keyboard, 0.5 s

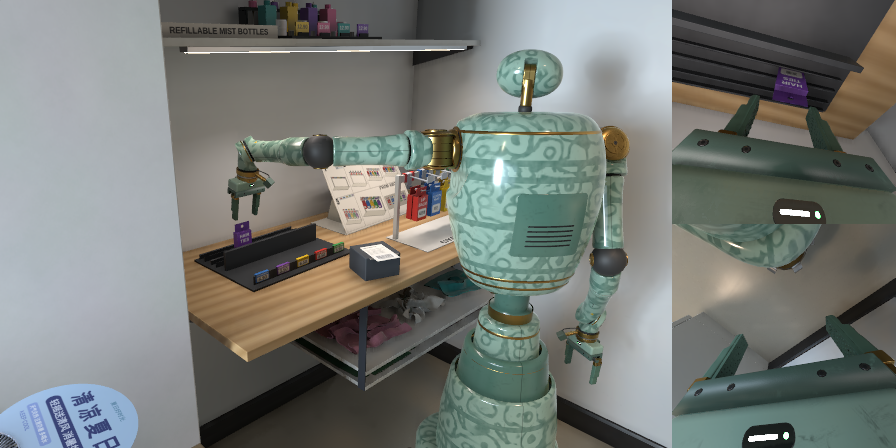R 820 1032 1503, 0 100 0, -27 0 96, 110. L -285 526 1601, -12 99 12, -70 0 -72, 66. Base. Camera 1500, 0 33 94, 100 -1 0

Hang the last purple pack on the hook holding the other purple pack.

L> a6 f2 s3
